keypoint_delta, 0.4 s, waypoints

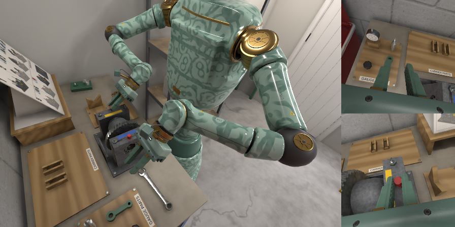R -214 504 562, -62 64 -46, -59 0 81, 14. L -66 449 243, -58 70 -41, -58 0 82, 27. Base. Camera 1501, 8 68 73, 99 -11 0

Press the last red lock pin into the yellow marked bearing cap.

R499514500493502513510502490 L500500500 B500500500
